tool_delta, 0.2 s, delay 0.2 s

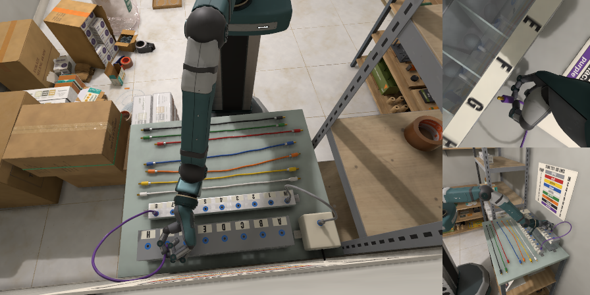R -173 683 21, -74 17 -65, 66 0 -75, 0, tips 16 40 106, 26 54 106, 6 45 63. Base. Camera 827, -3 90 44, 100 3 0

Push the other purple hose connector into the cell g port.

R505500501500500500500t503511493i495491495m500500500 B500500500
